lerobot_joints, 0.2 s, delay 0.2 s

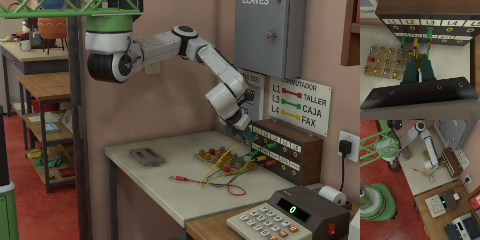R joints -25 97 108 123 -46 -87 64, 775 -146 148, 67 11 -74, 16 -99 0, 13. Torso joints 427. Base. Camera -307 -1335 664, 54 80 -27, 83 -56 0
{"j1.pos": -24.5, "j2.pos": 97.4, "j3.pos": 108.2, "j4.pos": 123.4, "j5.pos": -46.1, "j6.pos": -87.1, "j7.pos": 64.5, "grip.pos": 14, "t1.pos": 426.5, "forward.pos": 0.0, "left.pos": 0.0, "turn_left.pos": 0.0}

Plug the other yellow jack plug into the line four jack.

{"j1.pos": -20.4, "j2.pos": 96.7, "j3.pos": 108.5, "j4.pos": 117.5, "j5.pos": -43.1, "j6.pos": -76.4, "j7.pos": 75.8, "grip.pos": 0, "t1.pos": 426.4, "forward.pos": -0.1, "left.pos": 0.0, "turn_left.pos": 0.0}
